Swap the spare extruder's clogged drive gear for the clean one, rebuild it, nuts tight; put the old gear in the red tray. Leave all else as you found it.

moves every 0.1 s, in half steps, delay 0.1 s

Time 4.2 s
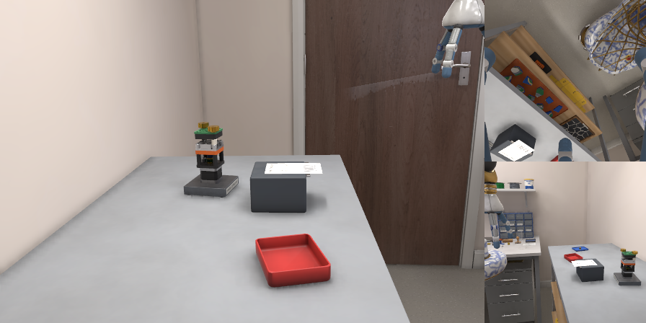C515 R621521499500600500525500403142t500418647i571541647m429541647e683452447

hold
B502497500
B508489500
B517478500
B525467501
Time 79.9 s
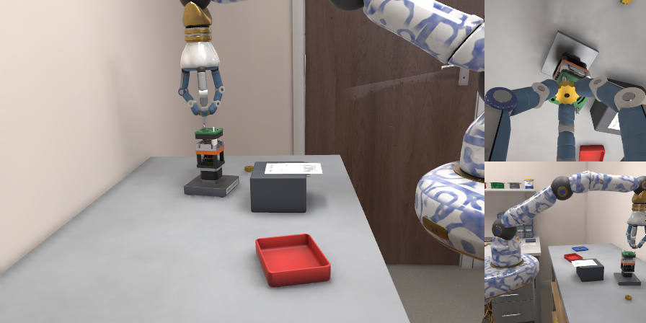C515 R475534500500600500591500458019t500483646i517510646m486510646e552475476

R545494560500544500500
R551500568500548500500
R549508569499552498500
R543530561499558498500
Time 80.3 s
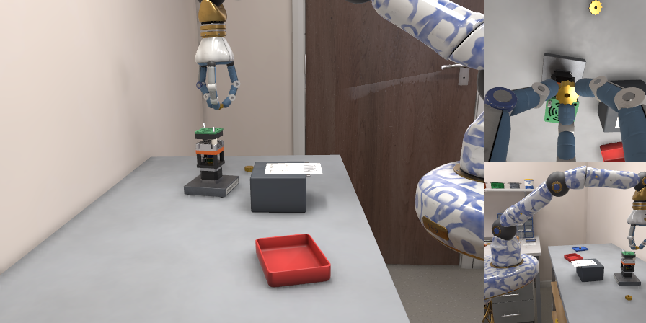C515 R484533513500600500572500430019t500483646i517510646m486510646e559471481

R535552548502562499500t500510495i488493494m510494495
R526572532502562499500t500511495i486492493m511493494e512504519
R516584520499562498500m512493494
R508594512499560498500t500511495
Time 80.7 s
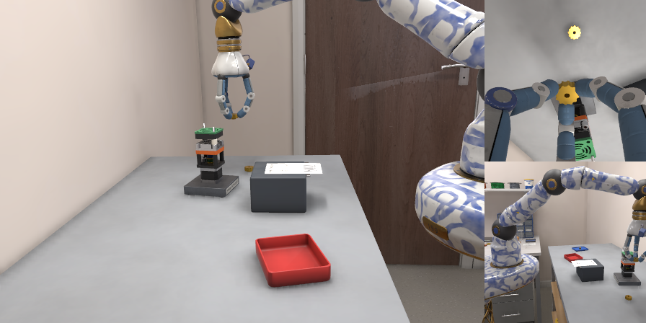C515 R491546522500600500534500406019t500484646i516511646m486509646e561473485

R506596505502556499500
R502594501502540499500
R502588499500524500500
R499574498
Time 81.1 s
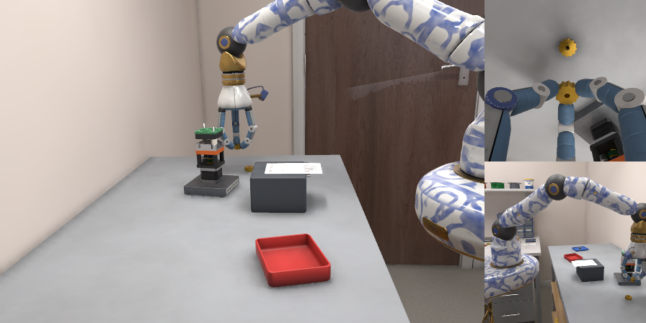C515 R492566523501600500499500400019t500484646i516511646m486509646e558478487

R502554499
R502534499
R500520500t500508496i490493495m508496496
hold
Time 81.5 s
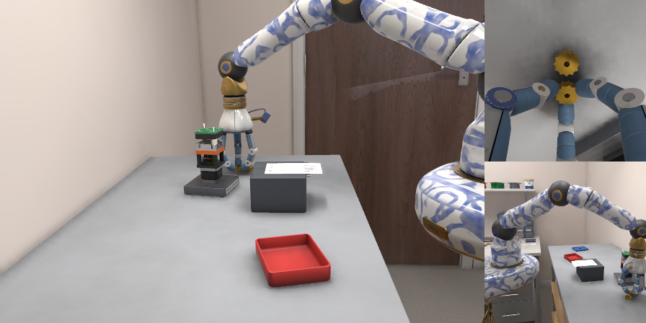C515 R492577523500600499497499400019t500484646i516511646m486509646e556482488

R500502500
hold
R500500500500502500500
hold
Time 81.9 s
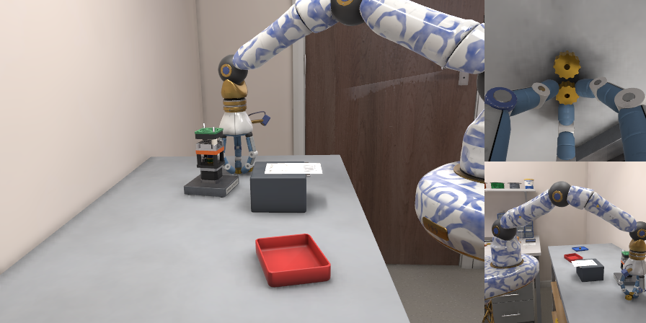C515 R492577523500600500497500400019t500484646i516511646m486510647e556482488

hold
Rt500506497i492495496m506497497
R500498500500498500500t500502499i497498499m502499499
Rt500499500i501500500m499500500
R500498500t500499500i501500500m499501500
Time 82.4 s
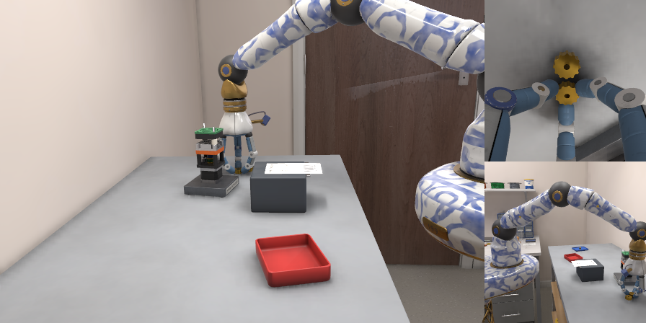C515 R492577523500600500497500400021t500483646i516512647m485510647e556482488

R500488500t500498500i502501500m499501500
R500474500t500498500i502501500m498501500
R500452500500502500500t500494500i505502500m495503500
R500430500500504500500t500489500i509504500m490505500
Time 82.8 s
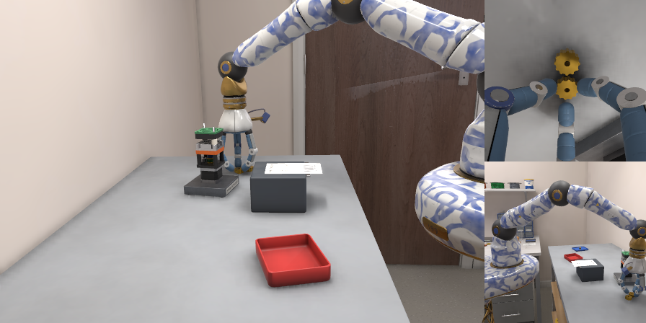C515 R492574523500600500497500400026t500481646i519513647m483511647e557479487

R500410500500514500500t500484500i513506500m486507500
R500396500500526500500t500482500i516508500m484508500
R498390494500536500500t500487500i511506500m488506500
R496394487499540498500
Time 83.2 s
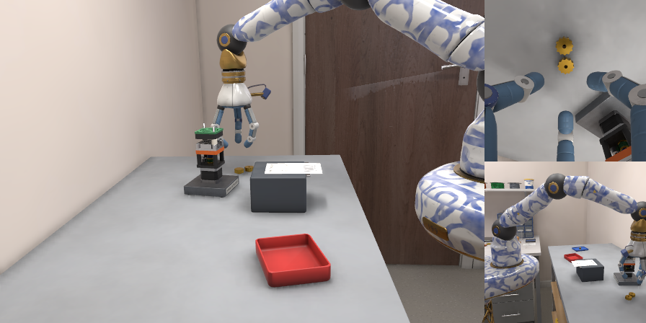C515 R492554523500600500482500402061t500461646i533520647m468519647e560472483

R493412475499540498500
R490436465499536498500i501500500
R485462450499532498500
R482486437500528500500
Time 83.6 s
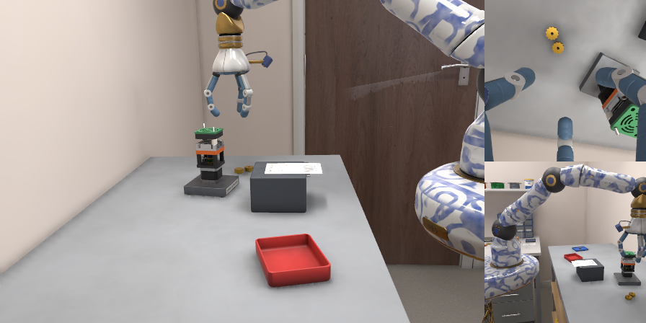C515 R490537517500600500455500410069t500457646i537522647m463521647e561467477

R478498419500530500500
R477498407499534498500
R478500411499532498500
R481500428500528500500
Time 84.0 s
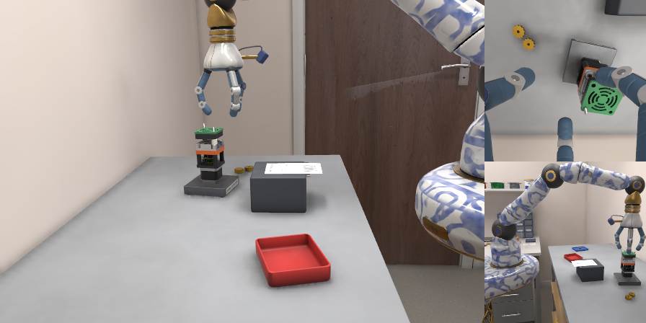C515 R486536499500600500436500423069t500457646i537521647m463521647e560462467

R488502451500520500500
R492504471500512500500
R497504488
R499502498498502501500
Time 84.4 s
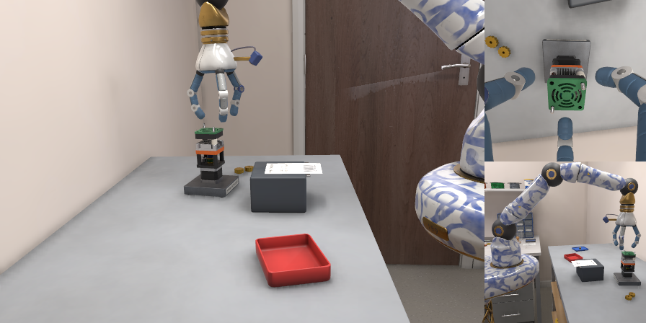C515 R483536490500600501426500433069t500457646i537521647m463521647e559461464

hold
hold
Rt500505502i496498502m492505501
hold
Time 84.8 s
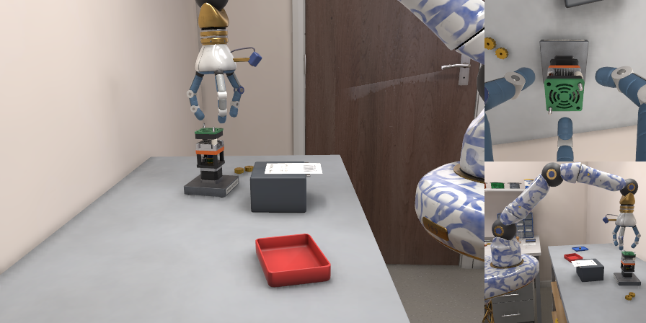C515 R483537490500600500426500433069t500458646i537521647m463521647e559461464

Rt500506501i495497501m491505500
Rt500509500i494496500m491505500
Rt500509499i493496499m491505499
Rt500509499i493496499m491505499
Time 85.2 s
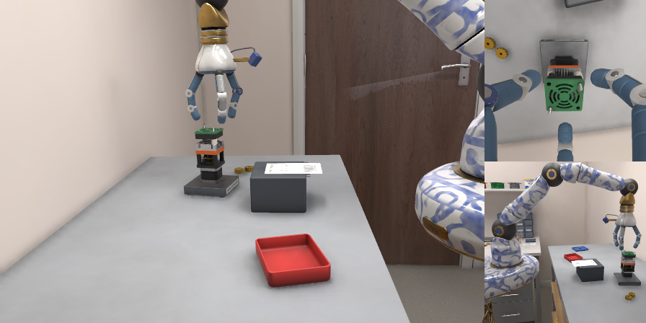C515 R483537490500600500426500433067t500467648i531518648m452528648e559461464

Rt500509499i494497499m492505499
Rt500508499i494497499
Ri494497500
Ri495497500
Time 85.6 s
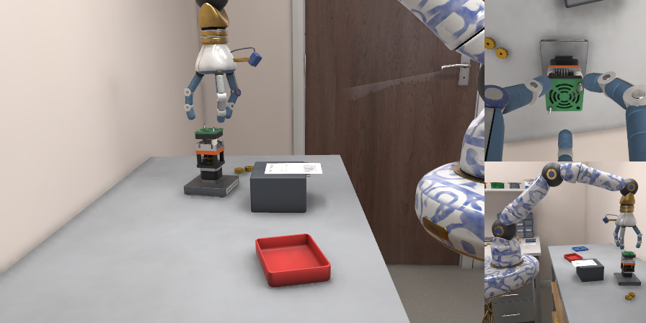C515 R483537490500600500426500433061t500478647i524514647m443533647e559461464

Ri496497499
Ri497498499
hold
R502508499
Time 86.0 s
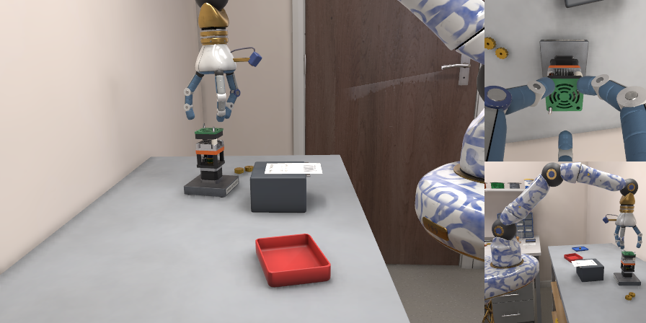C515 R483537490500600500426500433057t500479646i519511647m442534647e559461464

R502522499500502500500
R502540499
R502554499
R502560499
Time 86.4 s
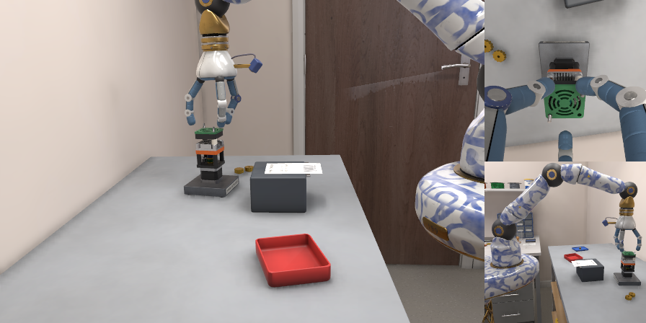C515 R484543490500600500425500433057t500479646i518510647m442534647e558462464

R501560502
R501548502
R500534500
R496518501
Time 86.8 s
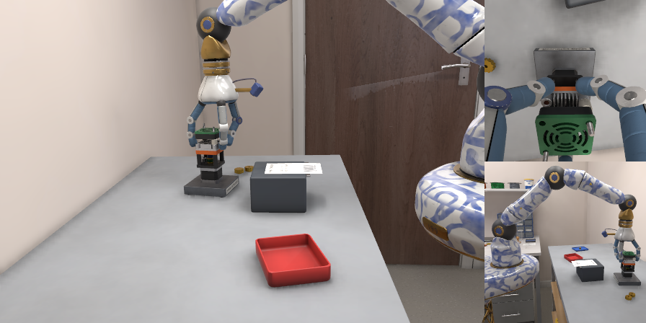C515 R484554490500600500425500433057t500479646i518510647m442534647e556465466

R492508502
R494502502
hold
hold
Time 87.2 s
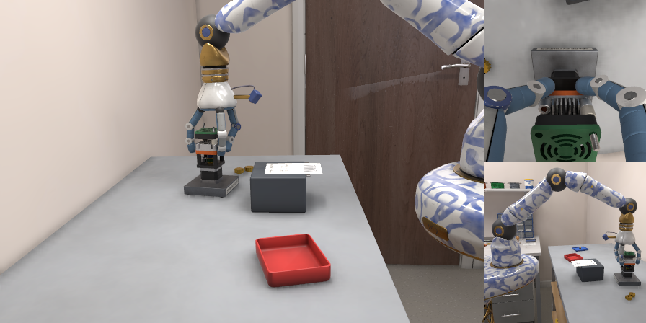C515 R483556490500600500425500433057t500479646i518510647m442534647e555466466

Rm506496501
Rm509495501
Rm509495501
Rm508495500
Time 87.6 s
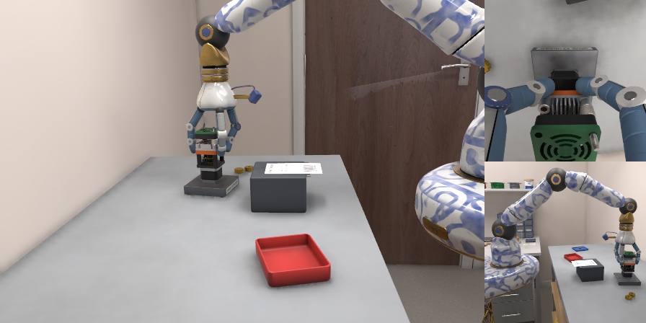C515 R483556490500600500425500433051t500479646i518510647m450529648e555466466

Rm506496500
Rm506496500
Rm508495500
Ri499501500m508495500
Rt500501501m508495500
Ri498502500m508495500
Rt500502500i497502500
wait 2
R500496500
R500492500
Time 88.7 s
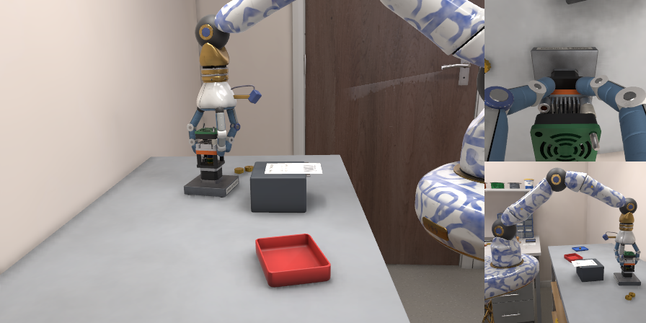C515 R483556490500600500425500433048t500479647i518511647m453527648e555466466

R500490500
R500490500
hold
R500496500
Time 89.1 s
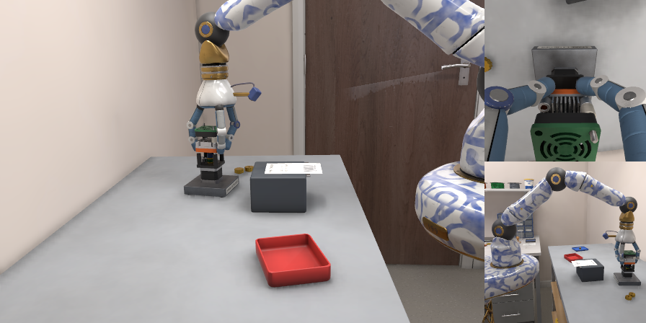C515 R482554490500600500425500433048t500479647i518511647m453527648e555466466

hold
hold
R500492500
R500486500
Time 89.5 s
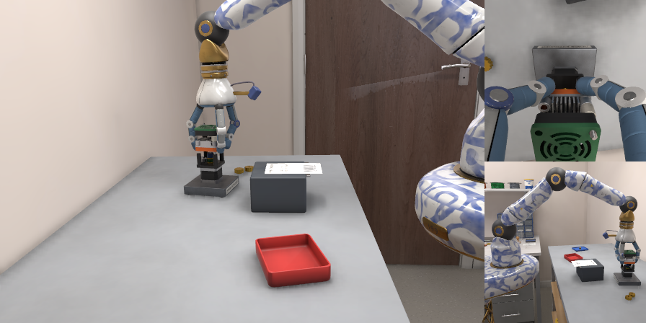C515 R482554490500600500425500433048t500479647i518511647m453527648e555466466

R500476500
R500468500
R500462500
R500462500
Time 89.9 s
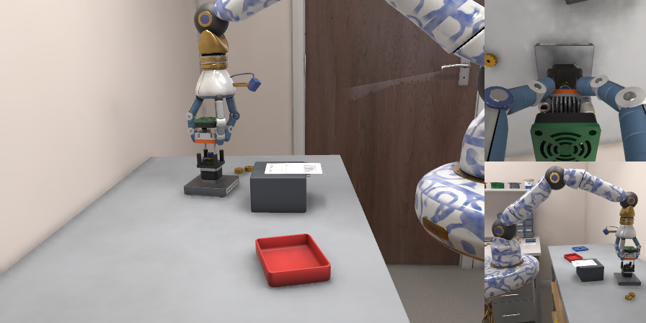C515 R482548490500600500425500433048t500479647i518511647m453527648e556464465

R500466500
R500468500
R500474500
R500480500
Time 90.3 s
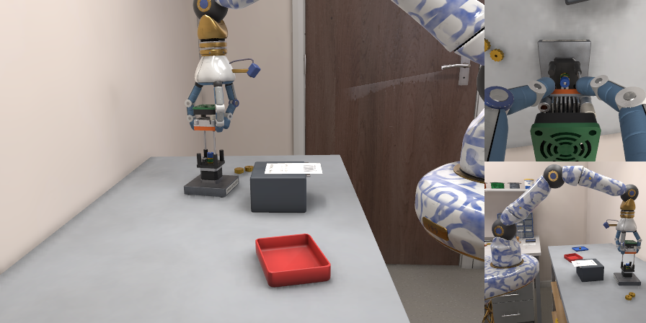C515 R483541490500600500425500433048t500479647i518511647m453527648e557463464

R500484500
R500486500
hold
hold
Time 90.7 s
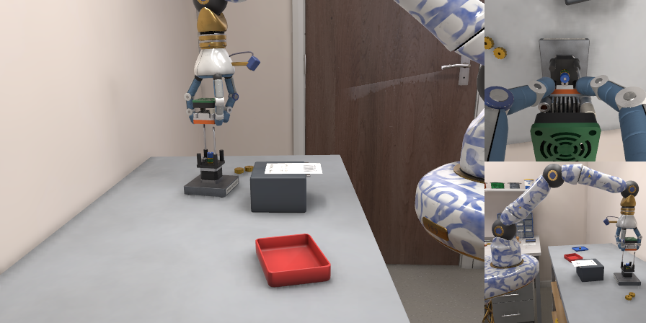C515 R483538490500600500425500433048t500479647i518511647m453527648e558462464

hold
R502492501
R504486505
R508482519
R512484534
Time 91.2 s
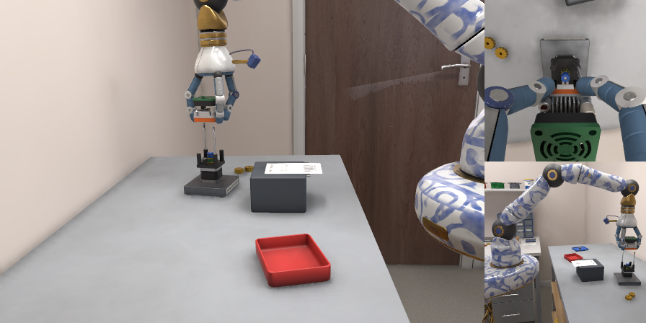C515 R483537491500600500425500433048t500479647i518511647m453527648e558462465

R521488552
R527494565
R533498576
R531500578
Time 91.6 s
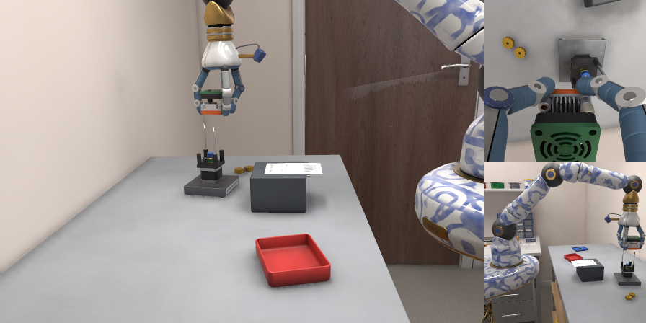C515 R488535503500600500425500433048t500479647i518511647m453527648e561463470

R529504573
R527508565
R524522553
R519542544
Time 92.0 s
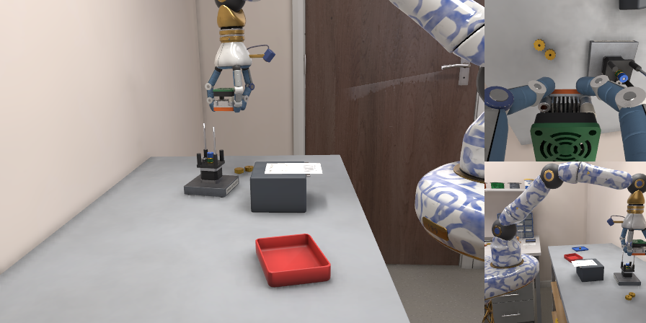C515 R494536518500600499425500433048t500479647i518511647m453527648e562465477

R513558532
R508566521
R505562511
R504550505
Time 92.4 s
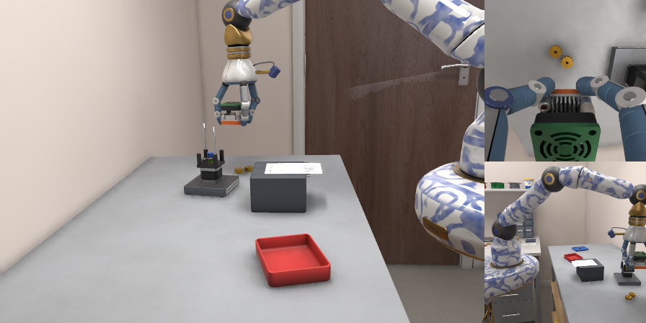C515 R496549524500600499425500433048t500479647i518511647m453527648e561469481

R502532501
R500518500
R500508500
hold
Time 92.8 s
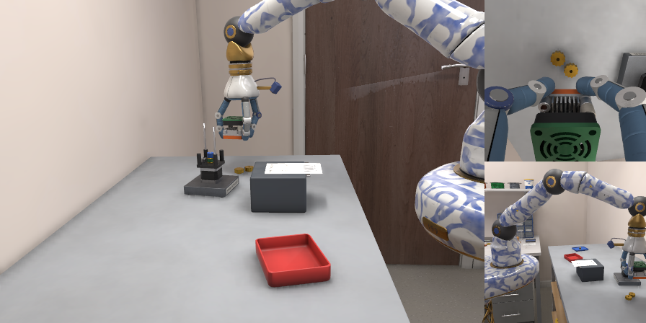C515 R496556525500600500425500433048t500479647i518511647m453527648e560470481

hold
hold
R502504499
R506512498
R510524497
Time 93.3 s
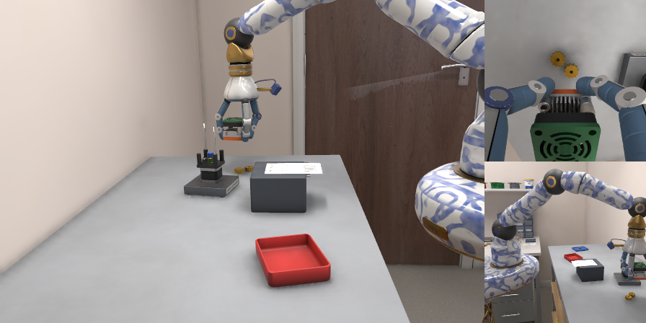C515 R497557525500600500425500433048t500479647i518511647m453527648e560470481

R513534494
R517546493
R519552494
R513550496
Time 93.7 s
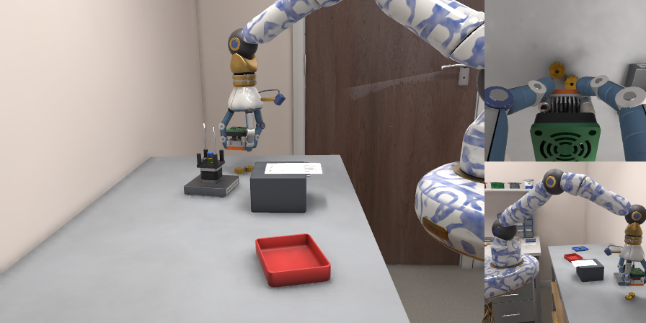C515 R500565524500600500425500433048t500479647i518511647m453527648e561471482

R508544498
R504534499
R502522499
R502514499
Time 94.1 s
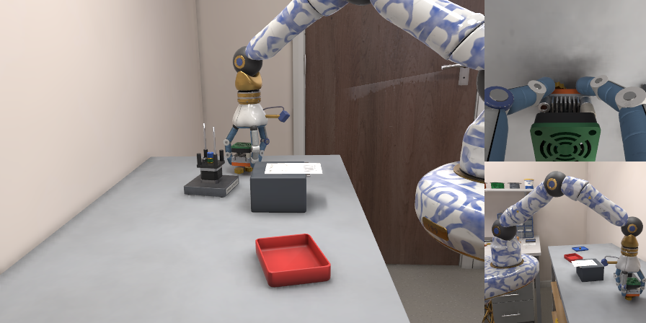C515 R501573523500600500426500433048t500479647i518511647m453527648e560473483

R500508500
R500504500
hold
hold
